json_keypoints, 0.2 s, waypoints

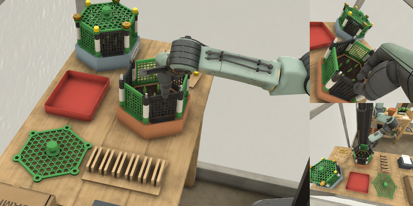R 392 -375 182, -3 -7 -100, -47 -88 8, 1, tips 20 42 148, 21 71 150, 8 54 77, -13 51 68. Camera 1018 432 1038, -44 -60 -67, -82 57 3
{"arm": {"points": [395.3, -366.2, 301.2, 396.6, -365.2, 180.7, 386.6, -384.1, 182.4], "thumb": [19.5, 42.0, 148.4], "index": [21.3, 71.2, 150.0], "middle": [8.2, 53.9, 76.9], "ring": [-13.4, 51.1, 68.0]}}

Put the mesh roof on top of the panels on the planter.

{"arm": {"points": [395.5, -366.5, 326.1, 398.1, -362.3, 205.4, 385.1, -387.0, 207.5], "thumb": [19.6, 36.7, 148.4], "index": [20.7, 75.5, 150.0], "middle": [8.2, 52.9, 85.9], "ring": [-13.4, 50.4, 73.2]}}
